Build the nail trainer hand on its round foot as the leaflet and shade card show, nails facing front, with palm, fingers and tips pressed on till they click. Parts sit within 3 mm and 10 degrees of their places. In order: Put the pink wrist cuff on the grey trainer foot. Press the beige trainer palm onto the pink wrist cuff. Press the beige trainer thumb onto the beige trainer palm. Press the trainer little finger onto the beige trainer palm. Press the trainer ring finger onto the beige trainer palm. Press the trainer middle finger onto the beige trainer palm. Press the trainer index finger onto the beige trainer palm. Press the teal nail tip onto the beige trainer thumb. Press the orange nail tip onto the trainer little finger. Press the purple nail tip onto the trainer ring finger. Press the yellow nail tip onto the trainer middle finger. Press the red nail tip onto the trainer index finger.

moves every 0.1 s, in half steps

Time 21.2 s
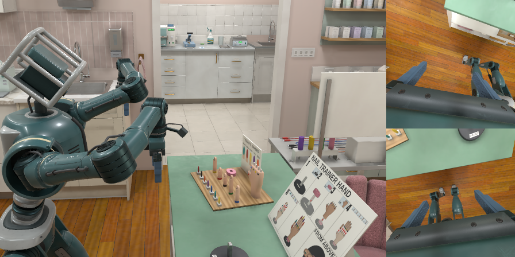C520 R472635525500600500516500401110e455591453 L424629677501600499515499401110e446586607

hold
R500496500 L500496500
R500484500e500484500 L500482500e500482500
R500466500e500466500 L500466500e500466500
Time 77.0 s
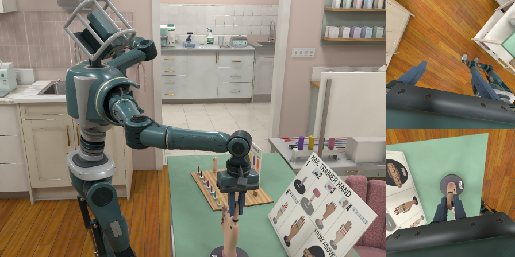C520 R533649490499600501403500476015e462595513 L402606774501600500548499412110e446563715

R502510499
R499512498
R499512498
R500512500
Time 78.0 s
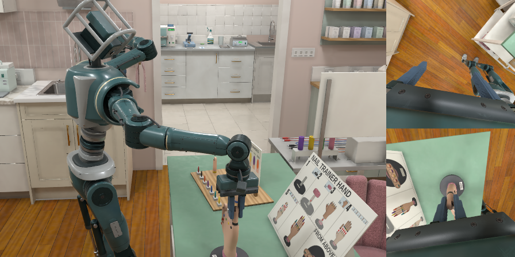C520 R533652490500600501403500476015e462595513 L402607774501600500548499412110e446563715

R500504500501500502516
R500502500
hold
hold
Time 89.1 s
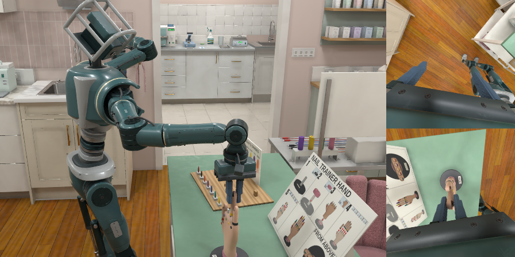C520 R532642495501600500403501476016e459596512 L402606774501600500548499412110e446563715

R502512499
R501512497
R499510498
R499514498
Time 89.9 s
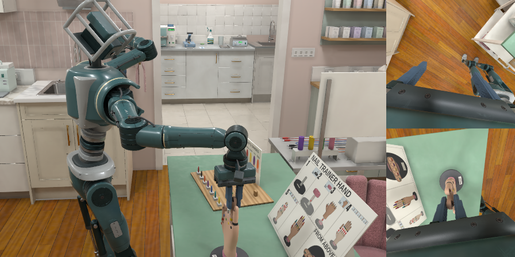C520 R532647495501600501403501476016e459596512 L402606774501600500548499412110e446563715

R501518497
R501520497
R501518497
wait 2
R501510497
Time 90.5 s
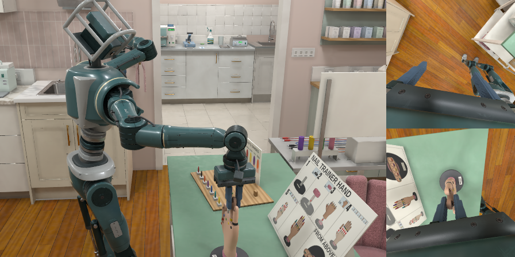C520 R532647495501600501403501476016e459596512 L402607774501600500548499412110e446563715

R501504497500500500516
R501502497
R500500500500500500500
hold
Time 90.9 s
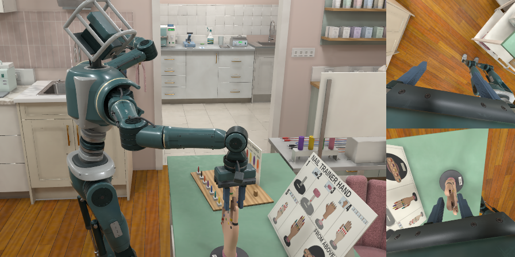C520 R532647495501600501403501476032e458596512 L402606774501600500548499412110e446563715

hold
hold
R500482500e503506501
R500462500
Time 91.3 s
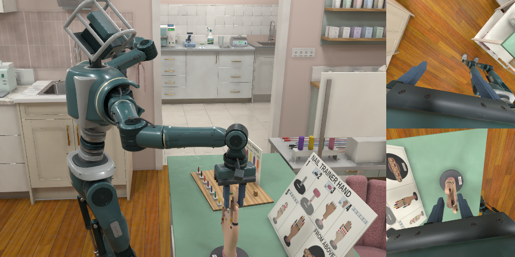C520 R532644495501600501403501476032e459596512 L402606774501600500548499412110e446563715

R500442500
R499434504
R501444516
R503466533500500500508
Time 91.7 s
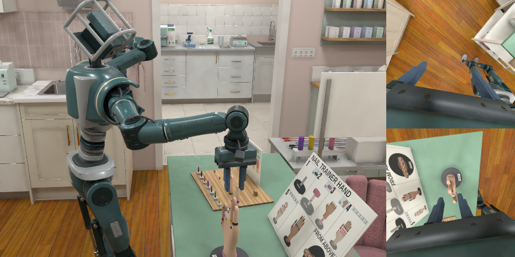C520 R532632498501600500403501476032e460595513 L402606774501600500548499412110e446563715

R506498557
R507524578
R507538589501498502500e498508501
R508542594e505510503
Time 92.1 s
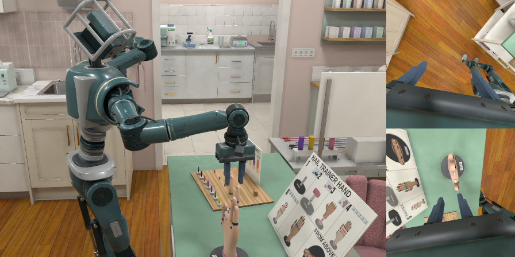C520 R533637515500600500403500475035e459596512 L402606774501600500548499412110e446563715

R512540597
R510538598
R508534599
R508532601500498500500
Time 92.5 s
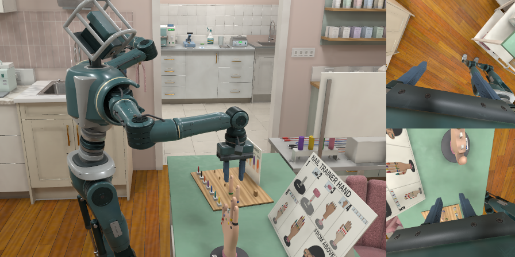C520 R536645537500600500403500475040e463595514 L402606774501600500548499412110e446563715

R508528601
R509528602
R511528602
R510528600502498499500
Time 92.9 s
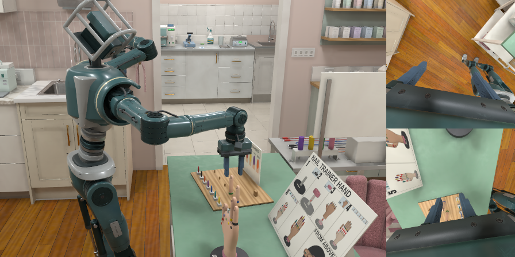C520 R538652559500600500403500474040e473594518 L402606774501600500548499412110e446563715

R508528601
R508528601
R509528602
R509524602500498500500
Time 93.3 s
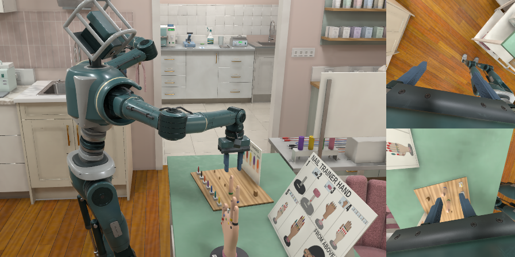C520 R540658581500600500404500474040e486593527 L402606774501600500548499412110e446563715

R509522602e562494559 Le500500500
R510522598
R508534580502500499500
R504550556
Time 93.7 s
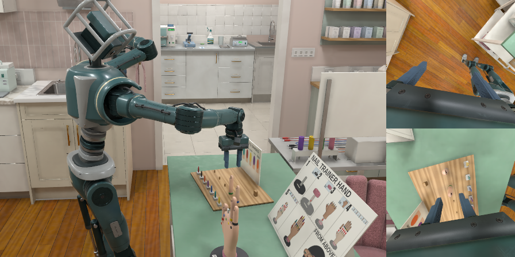C520 R541665601500600501404500473040e498593540 L402606774501600500548499412110e446563715

R503550528
R501540510
R500522500
hold
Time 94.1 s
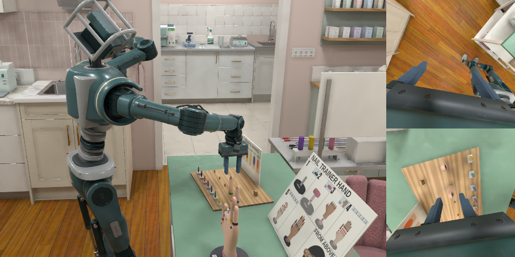C520 R542672603500600501404500473040e501596544 L402606774501600500548499412110e446563715

hold
hold
R501512502500498500500
R499524503
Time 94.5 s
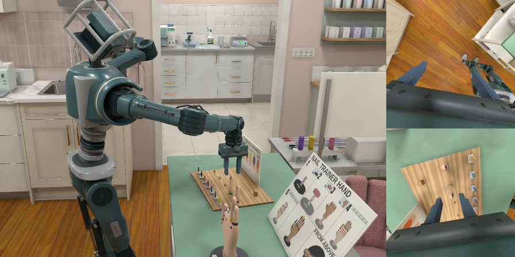C520 R542674603500600501404500472040e501596544 L402606774501600500548499412110e446563715

R498538501
R500544500
R500540500500498500500
R500530500
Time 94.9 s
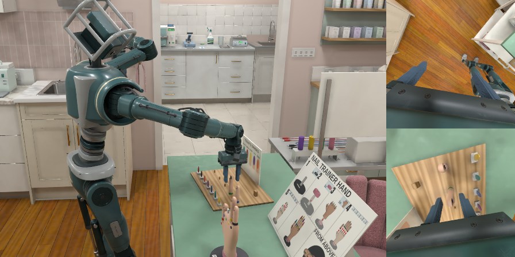C520 R542682603500600501404500471040e502599546 L402606774501600500548499412110e446563715

R500516500500500500500
hold
hold
R500500500500500500460
hold
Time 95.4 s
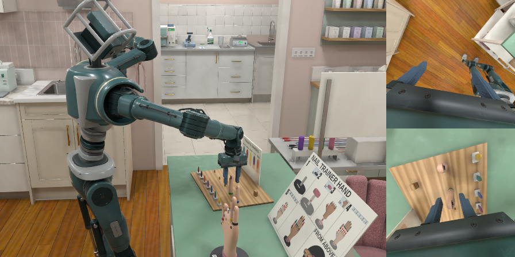C520 R542684603499600501404500471038e502600546 L402606774501600500548499412110e446563715

hold
hold
hold
hold
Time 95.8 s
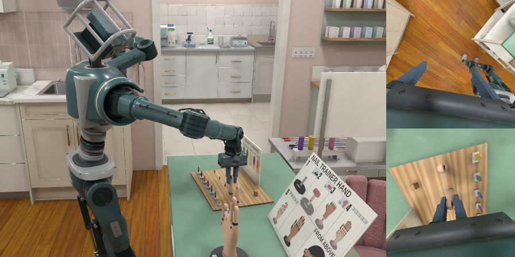C520 R542684603499600501404500471017e502600546 L402606774501600500548499412110e446563715

hold
hold
R500482500
R499460498
R493442485e488474477
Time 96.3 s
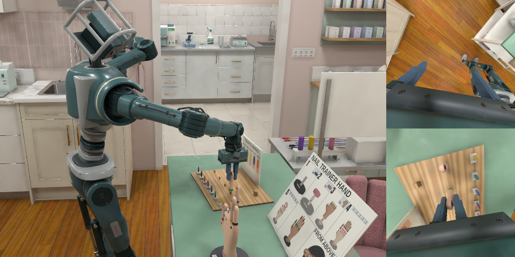C520 R541678603500600501404500471017e502598545 L402606774501600500548499412110e446563715

R485434467
R472440442
R463452422500502500500
R463456409
